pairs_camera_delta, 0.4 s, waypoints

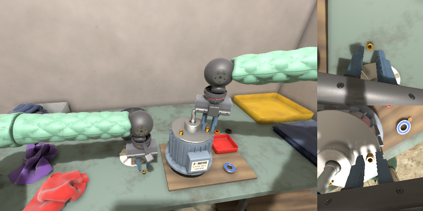R 182 81 570, 0 86 50, 98 11 -19, 21. L -61 241 620, 0 87 50, -99 7 -12, 23. Camera 567, 0 -86 -50

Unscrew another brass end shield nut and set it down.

R: position x=+0 y=+0 z=+0 rotation rx=+0.0 ry=+45.0 rz=+25.8 | L: position x=+0 y=+0 z=+0
